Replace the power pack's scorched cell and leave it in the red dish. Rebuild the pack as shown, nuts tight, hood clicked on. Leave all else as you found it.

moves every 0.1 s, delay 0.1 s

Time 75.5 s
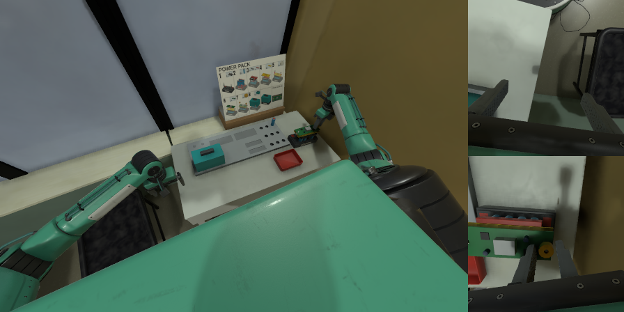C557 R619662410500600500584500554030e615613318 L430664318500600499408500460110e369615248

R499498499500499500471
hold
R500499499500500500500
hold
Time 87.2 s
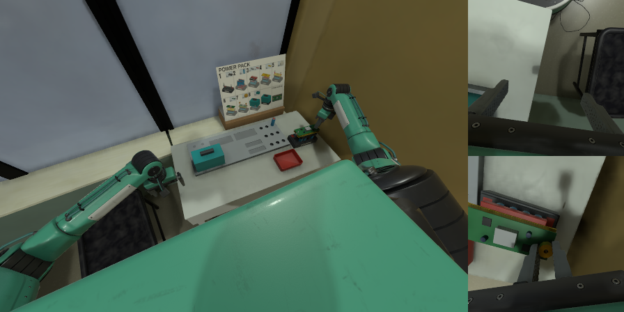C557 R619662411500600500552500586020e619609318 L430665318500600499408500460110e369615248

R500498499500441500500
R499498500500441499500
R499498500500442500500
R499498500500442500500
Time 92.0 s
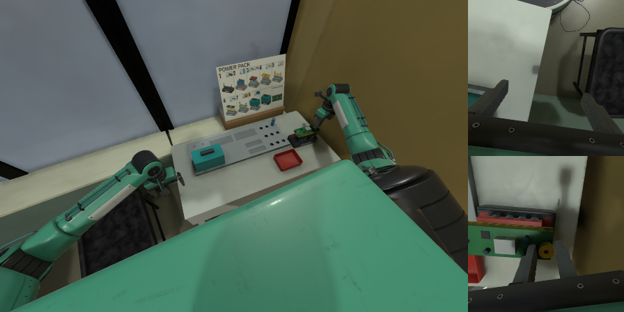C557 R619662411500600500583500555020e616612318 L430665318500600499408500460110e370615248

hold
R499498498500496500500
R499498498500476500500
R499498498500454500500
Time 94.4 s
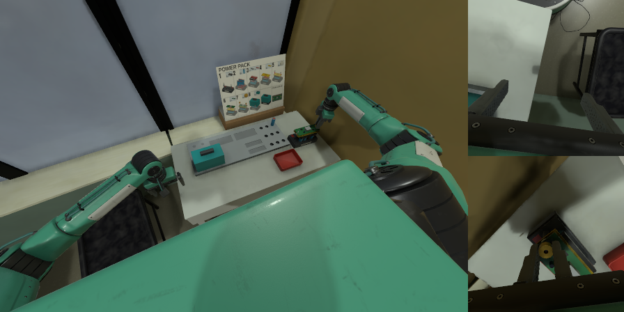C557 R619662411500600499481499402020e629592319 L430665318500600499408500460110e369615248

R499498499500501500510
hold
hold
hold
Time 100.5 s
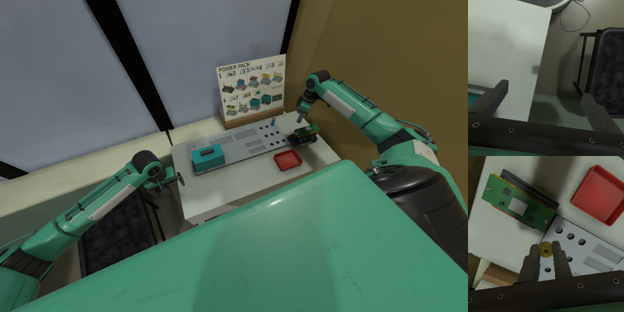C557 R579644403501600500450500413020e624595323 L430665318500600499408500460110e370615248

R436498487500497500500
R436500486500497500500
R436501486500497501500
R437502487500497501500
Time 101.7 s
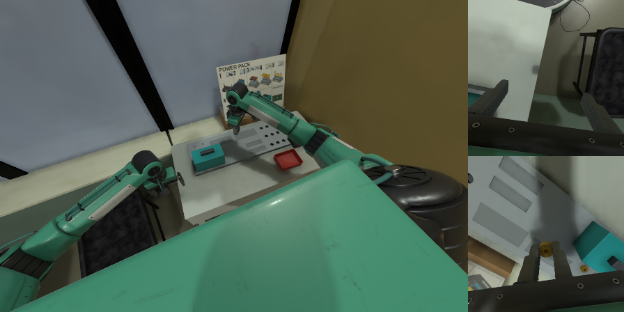C557 R497651387500600500462500408020e573614342 L430665318500600499408500460110e370615248

R439515487
R440517487501498501500
R441520487501497501500
R442522488501497501500
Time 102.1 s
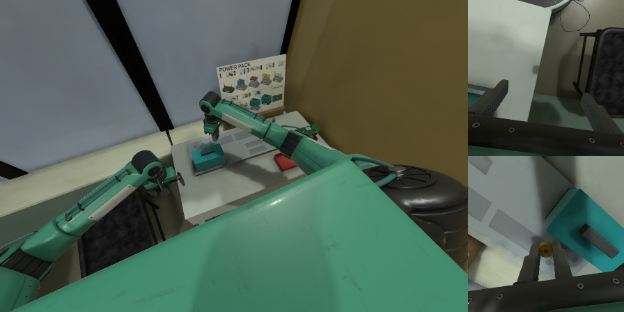C557 R468659382501600500466500406020e551616341 L430665318500600499408500460110e370615248

R447528489500498500500
R455532491500498500500
R471531494
R487526496501499501500
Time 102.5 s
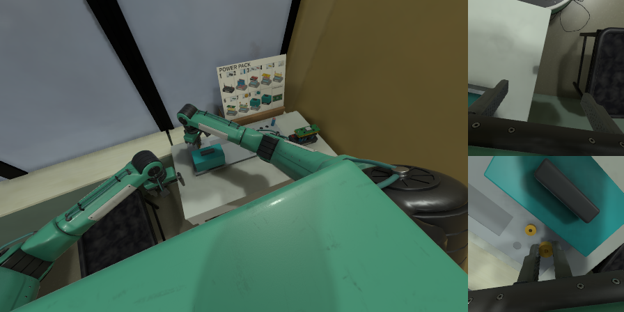C557 R449671378501600499469500405020e532617338 L430665318500600499408500460110e371615248

R497518498
R501510500
R501505500
R501504500
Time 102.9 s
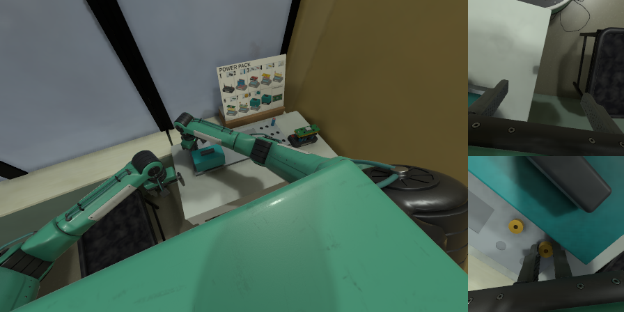C557 R447678378501600500469500405020e530618336 L430665318500600499408500460110e370615248

hold
R501500499
hold
hold
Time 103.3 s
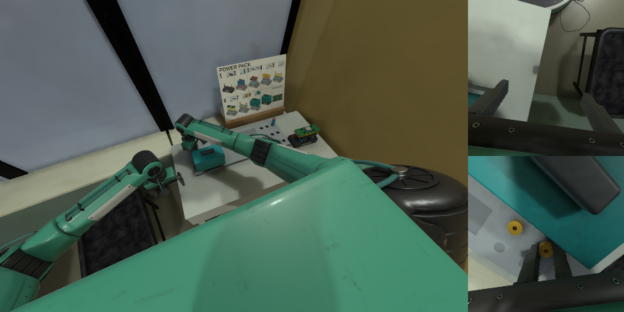C557 R447679378501600500469500405020e530618336 L430665318500600499408500460110e370615248

hold
hold
R502499500
R503499500
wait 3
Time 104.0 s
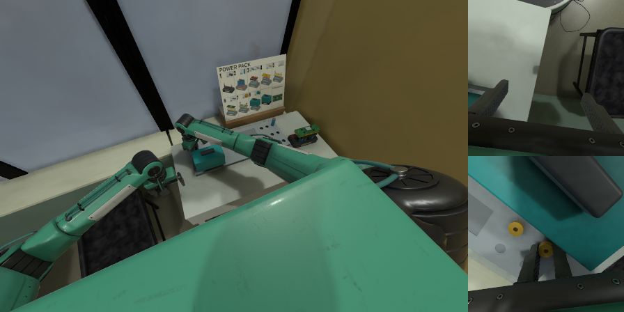C557 R448679378501600500469500405020e531618336 L430665318500600499408500460110e370615248

R500502502
R500506505
R500507504
R500506501
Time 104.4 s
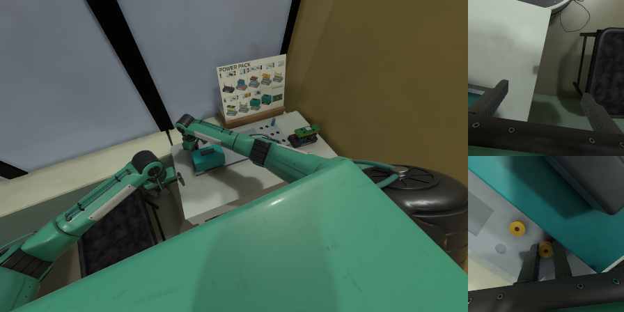C557 R447682379501600500469500405020e529618336 L430665318500600499408500460110e370615248

hold
hold
hold
R501501499500501500516
hold
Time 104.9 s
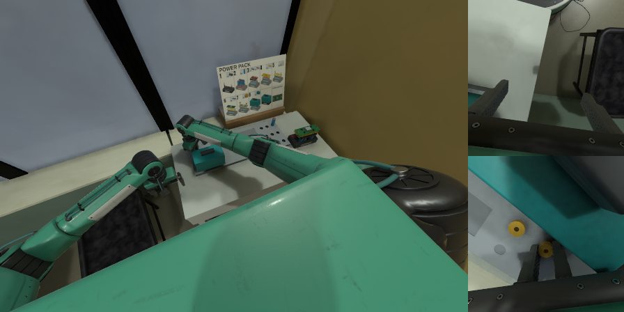C557 R447682380501600500469500405020e529618336 L430665318500600499408500460110e370615248

hold
hold
R501492499
R501481499
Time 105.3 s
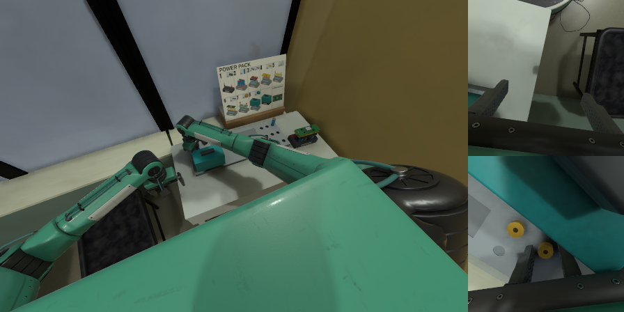C557 R447682379501600500468500405036e529618336 L430665318500600499408500460110e370615248

R505466501500499500500
R512452502500498500500
R526449504500497500500e527489517
R542455506499495500500
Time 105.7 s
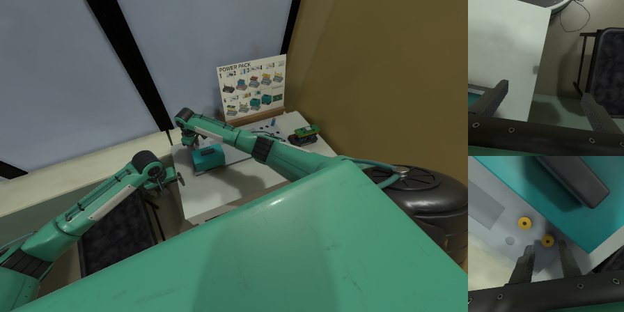C557 R451666380500600500470501405036e537615341 L430665318500600499408500460110e370615248

R554464509499494500500
R560472510500493500500
R563479511500493500500
R565484510499493500500
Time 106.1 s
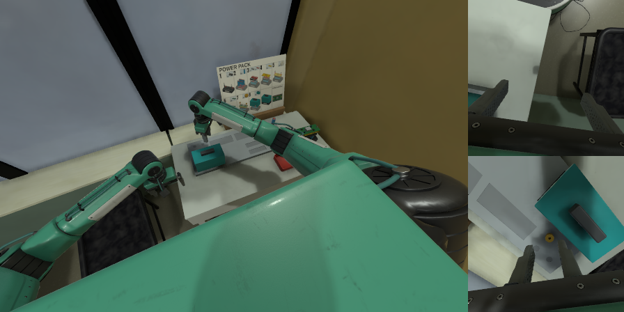C557 R477651385500600501480501402036e559613344 L430665318500600499408500460110e370615248

R566487511499493500500
R566489511500492499500
R565491511500492499500
R565493511500493500500
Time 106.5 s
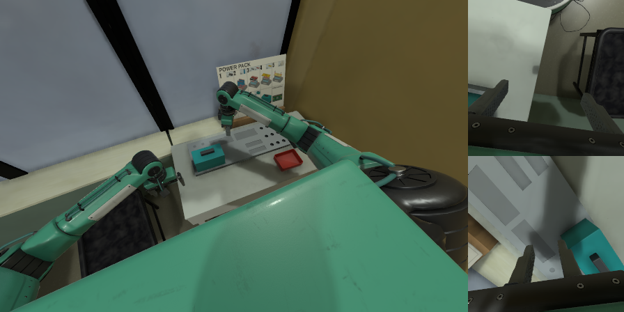C557 R505646390500600500492500400036e583609343 L430665318500600499408500460110e370615248

R565495510499493500500
R565496510499492499500
R565498510500492499500
R565499511500493500500
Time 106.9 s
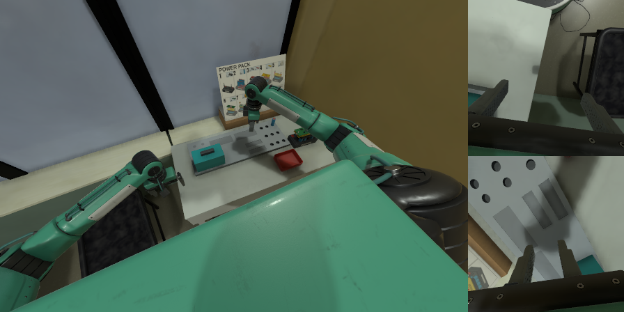C557 R533645394500600500503500400036e605602336 L430665318500600499408500460110e370615248

R565499511500493500500
R564501510500492500500
R564502510500492500500
R564503510500493499500
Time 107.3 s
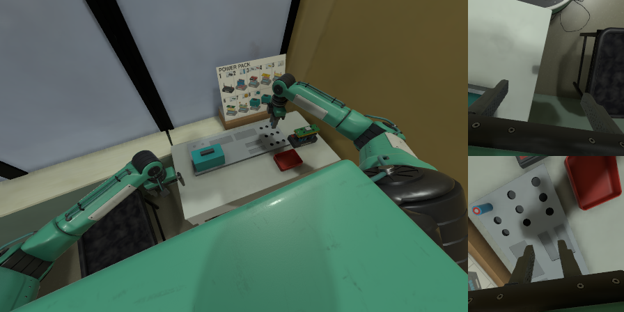C557 R561646399500600499515499401036e621592328 L430665318500600499408500460110e370615248

R564504511501493499500
R564507510500493500500
R563509510500493500500
R560511510500493500500
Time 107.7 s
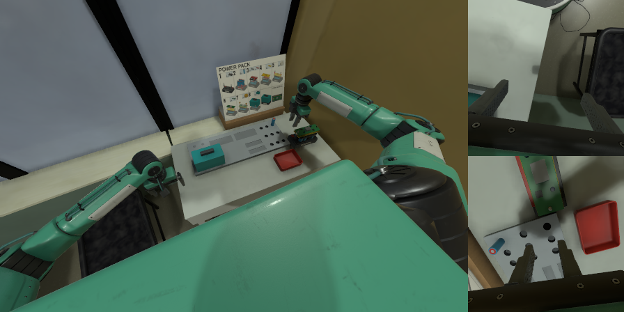C557 R585649404500600499524499403036e631584322 L430665318500600499408500460110e370615248

R549514507501494499500
R533515504501496499500
R518511502
R507505500500499500500
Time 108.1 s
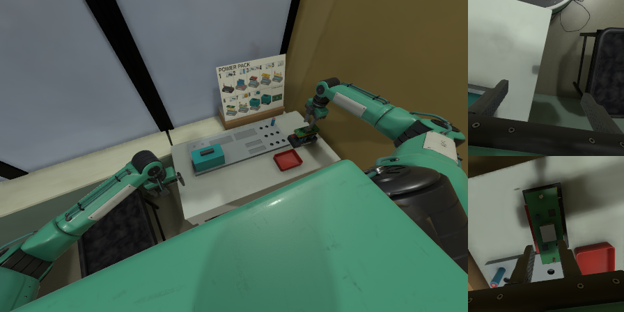C557 R604656407500600500531500405036e633583320 L430665318500600499408500460110e369615248

hold
hold
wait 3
R498498499
hold
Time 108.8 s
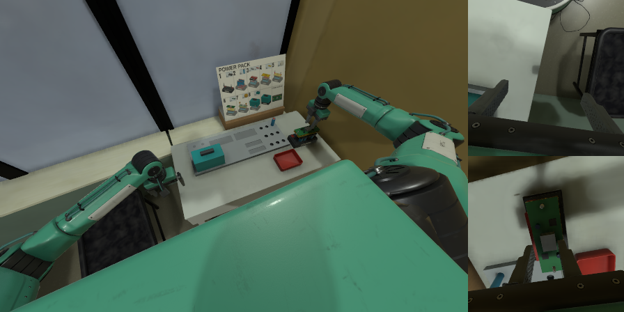C557 R605657407500600500532500405036e633583320 L430665318500600499408500460110e369615248

R498498498
hold
hold
R501505497
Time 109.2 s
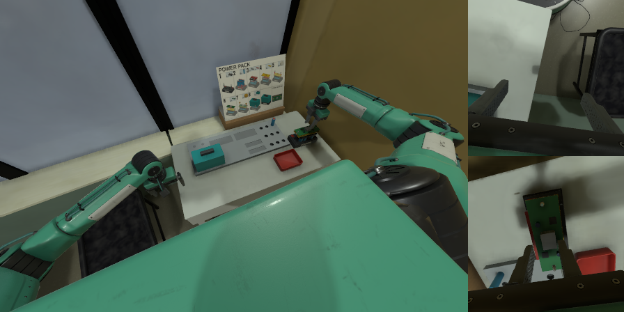C557 R604656407500600500532500405036e633583320 L430665318500600499408500460110e369615248

R502512495
R501515496
R500514498
R500509498
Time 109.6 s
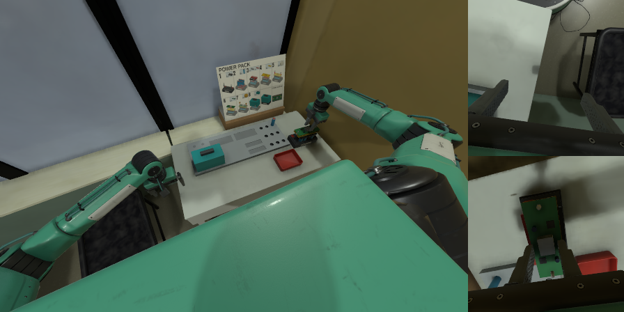C557 R605662406500600500532500405036e632585319 L430665318500600499408500460110e369615248

hold
hold
hold
R499498499500500499465
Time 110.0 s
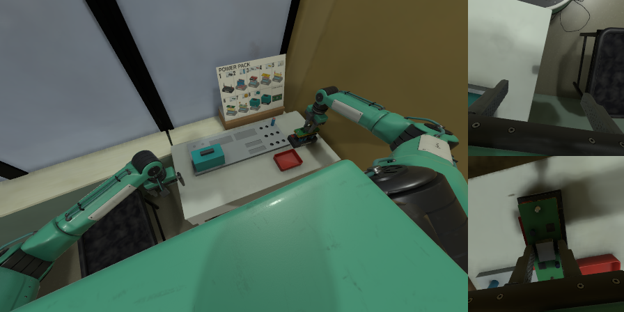C557 R605663406500600500532500405036e632585319 L430665318500600499408500460110e369615248

hold
hold
hold
R500497499
R500489498
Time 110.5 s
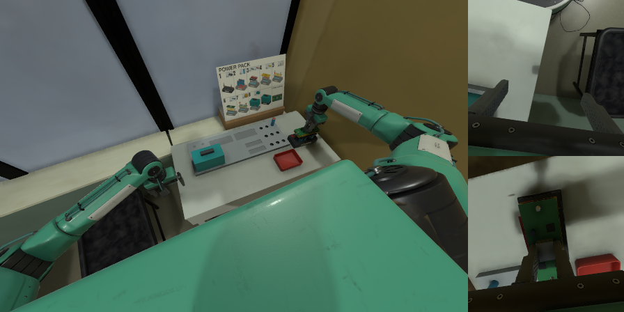C557 R605663406501600499532499405023e632586320 L430665318500600499408500460110e369615248

R496479498
R482476498
R465480497
R449487496500499500500
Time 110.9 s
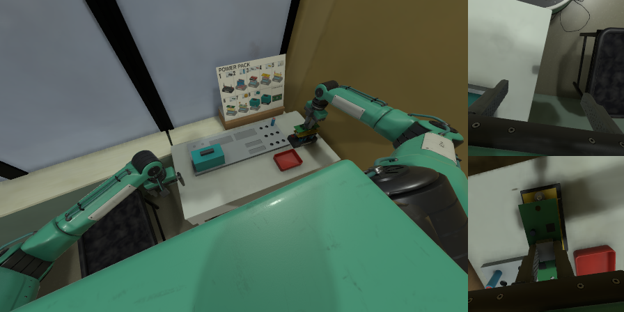C557 R597655406501600500532499405023e632584321 L430665318500600499408500460110e369615248

R439494495e481515516
R435498496
R435501496
R435504495500499501500
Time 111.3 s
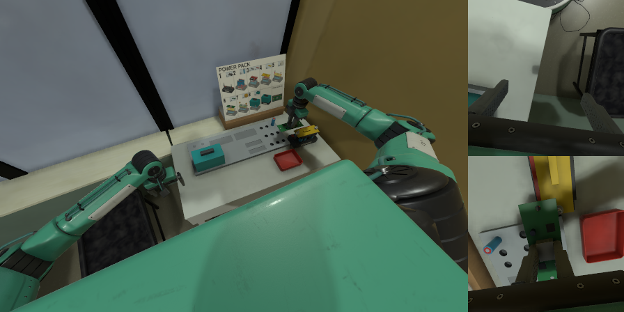C557 R570654404501600499532499405023e623591327 L430665318500600499408500460110e370615248

R435506495
R435507495
R435508495500499500500
R435509495
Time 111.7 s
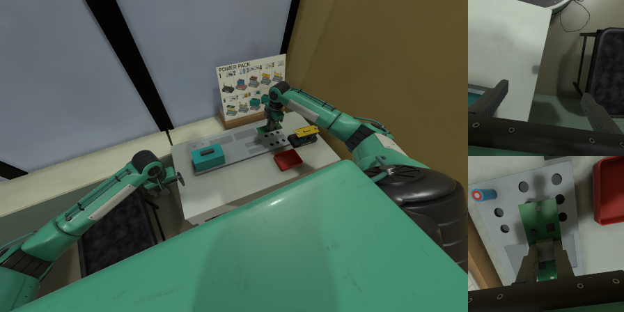C557 R539658403500600499534499406023e607601335 L430665318500600499408500460110e370615248

R435510495
R436511495501499500500
R436512496
R437514496
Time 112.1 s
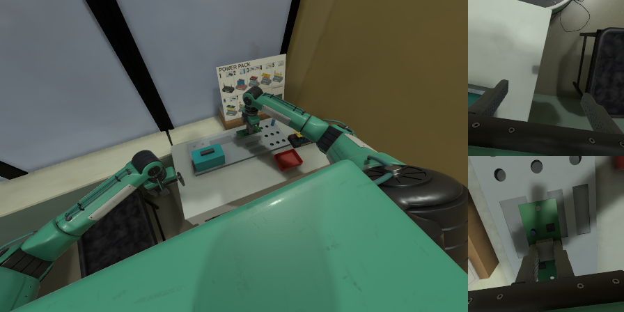C557 R511664401501600500535499406023e586609341 L430665318500600499408500460110e370615248

R438515495
R440517495500499501500
R445518496
R459518497
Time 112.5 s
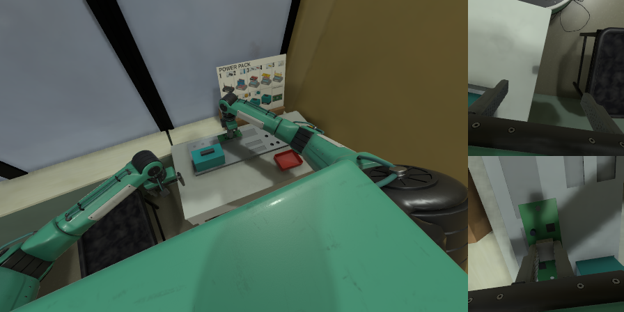C557 R489671400500600499536499407023e564613344 L430665318500600499408500460110e370615248

R474516497501500500500
R489512498
R498508499
R501506500
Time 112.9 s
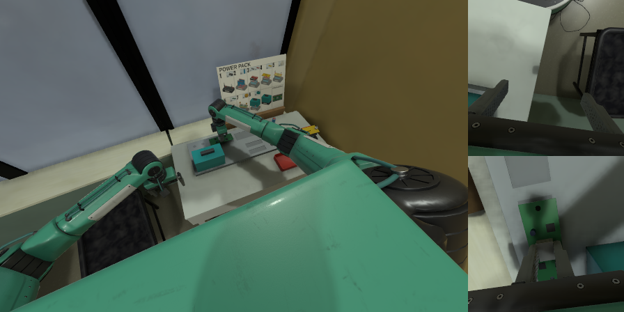C557 R482677400500600500536500407023e557614343 L430665318500600499408500460110e370615248

R501504500
hold
hold
R501499499
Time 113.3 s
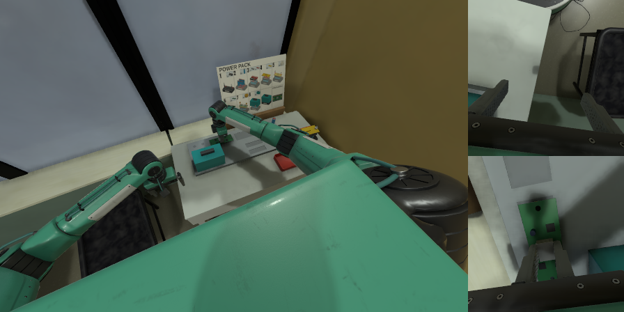C557 R482678400500600500536500407023e556614343 L430665318500600499408500460110e370615248

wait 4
R502499499
hold
hold
hold
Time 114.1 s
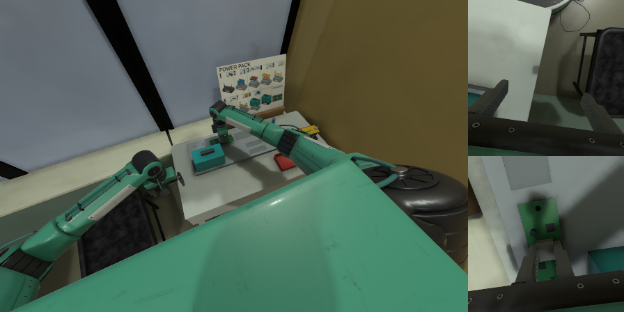C557 R483678400500600500536500407023e557615343 L430665318500600499408500460110e370615248

R499503501
R499508502
R499509502
R500506500
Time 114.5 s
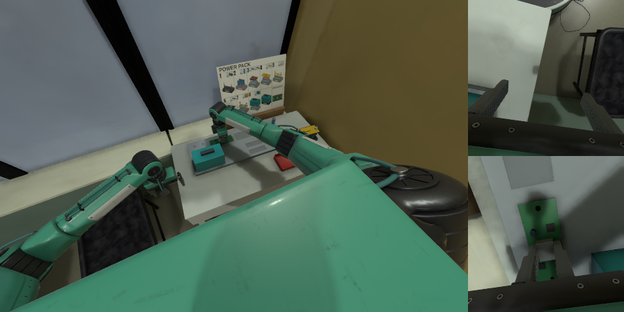C557 R482681401500600500536500407023e555615343 L430665318500600499408500460110e370615248

R500502499
hold
hold
R501501499500500500512
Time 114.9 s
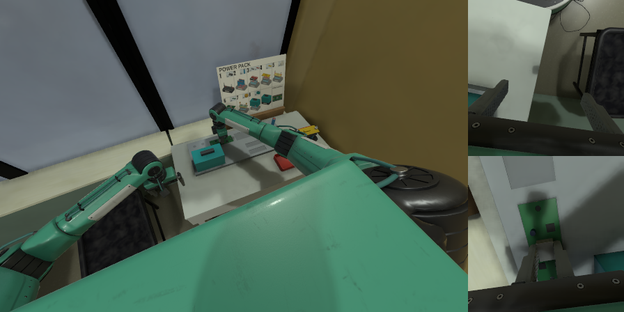C557 R482682401500600500536500407023e554615343 L430665318500600499408500460110e370615248

hold
hold
R500499499
R500497499
R500487499
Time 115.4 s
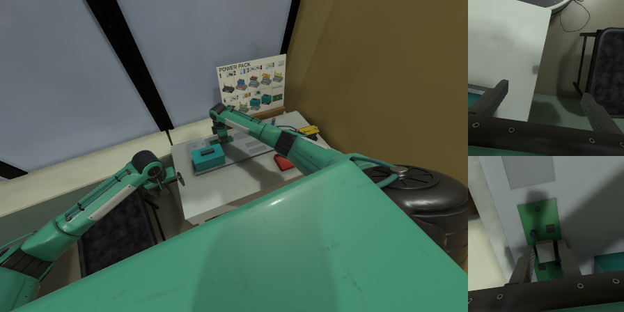C557 R482682401500600500536500407035e554615343 L430665318500600499408500460110e370615248

R503476499
R515467499500506500500
R530464500500513500500
R546468500500519500500
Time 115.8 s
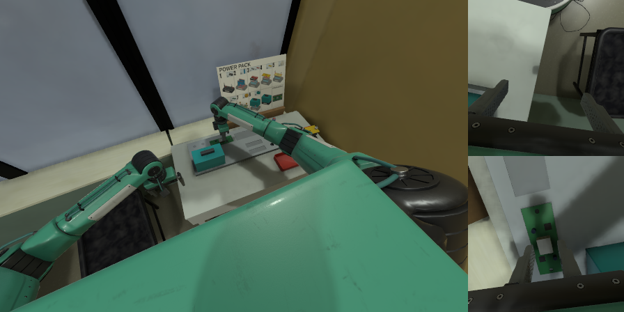C557 R488670401500600500527500404035e563613344 L430665318500600499408500460110e370615248

R558474500500524500500
R564480500499527500500
R565482500499527500500e549494490
R565485500500527500500
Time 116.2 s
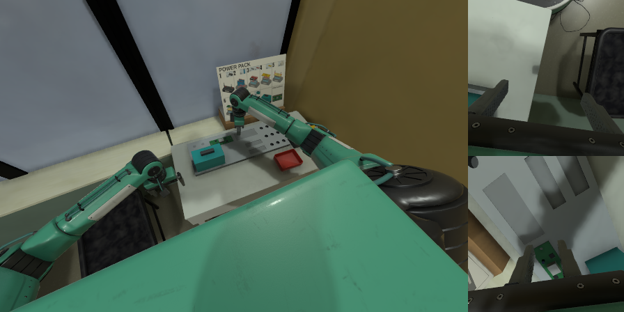C557 R514660401500600500490500401035e584612340 L430665318500600499408500460110e370615248

R565487500500528500500
R566490500499528500500
R566491500499528499500
R565492500500528499500
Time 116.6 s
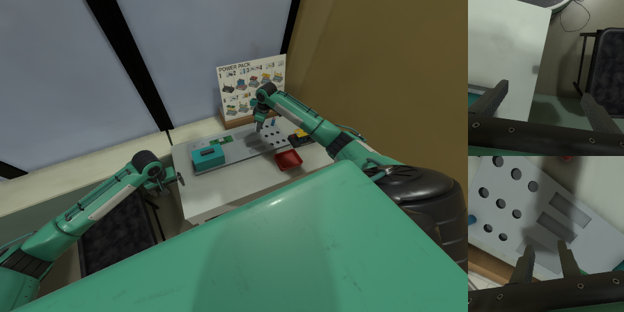C557 R542656401500600499450500413035e604608332 L430664318500600499408500460110e370615248

R565494500500528500500
R565496500500528500500
R565498500500527500500
R563501500500526500500
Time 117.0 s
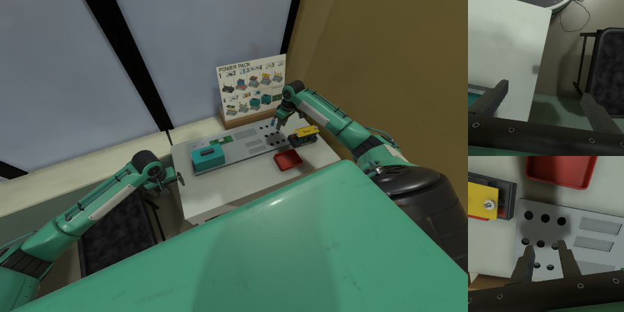C557 R574655402500600500416499446035e620602323 L430664318500600499408500460110e370615248

R558505500500525500500
R543509499500519499500
R526512499500511499500
R512508499500505499500
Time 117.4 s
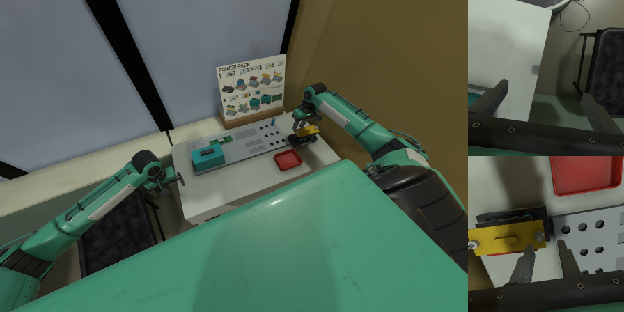C557 R590659402500600499405500468035e627599317 L430665318500600499408500460110e369615248

hold
hold
hold
hold
hold
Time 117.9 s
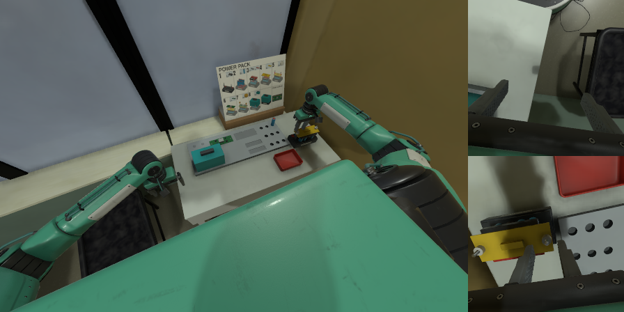C557 R591660402500600499405500468035e627599317 L430665318500600499408500460110e369615248

R498498499
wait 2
R500499498
hold
R500499498501500500493
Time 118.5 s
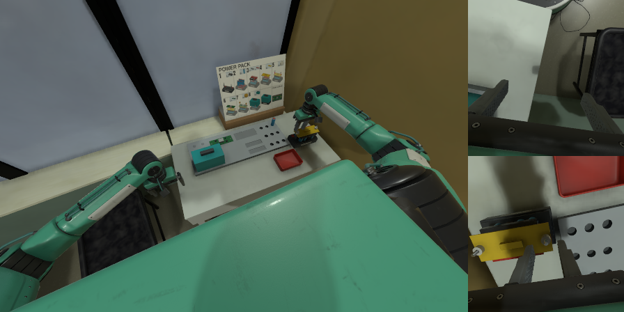C557 R590659402500600499405500468035e627599317 L430665318500600499408500460110e370615248

R500504498
R500511497
R500514497
R500513497
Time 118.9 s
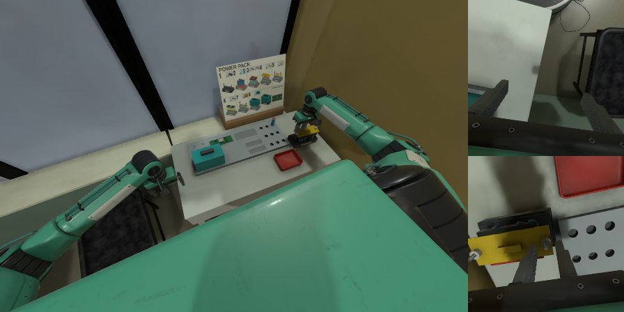C557 R591664401500600500405500468028e627601316 L430665318500600499408500460110e370615248

R500507497
hold
hold
hold
R500498499500500501472
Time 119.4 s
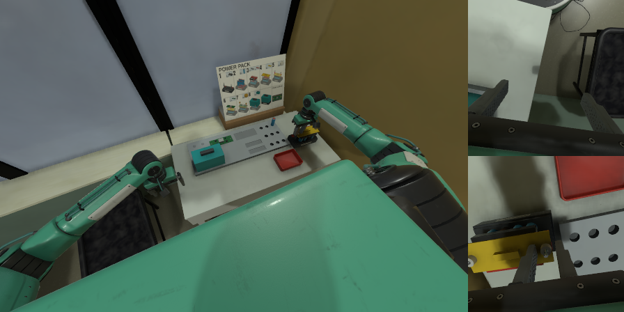C557 R591666401500600500405500468028e627601315 L430665318500600499408500460110e370615248

hold
hold
R499499499
R499497499
R499488499
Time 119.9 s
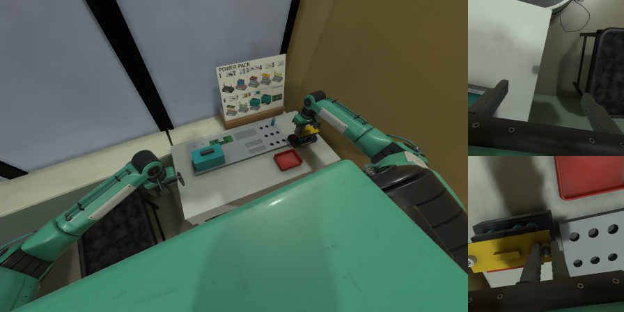C557 R591666401500600500405500468015e627601315 L430665318500600499408500460110e370615248

R500477499
R499467498
R494463498
R479469498
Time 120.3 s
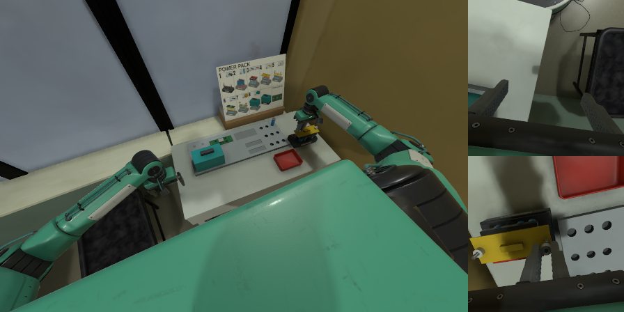C557 R590654401500600500405500468015e629597316 L430665318500600499408500460110e369615248

R461479497
R446490496
R438496496
R435501496
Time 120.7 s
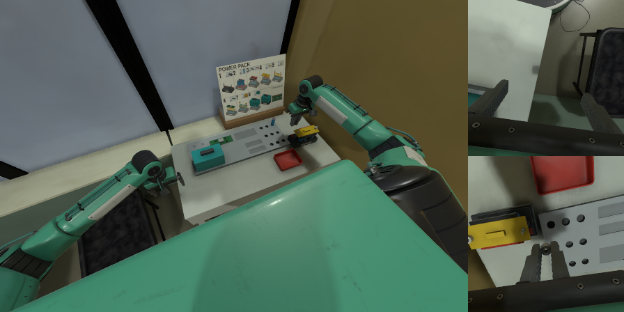C557 R572648400500600500405500468015e620603323 L430665318500600499408500460110e370615248

R435504495500499500500
R436506495
R436507496
R436508496
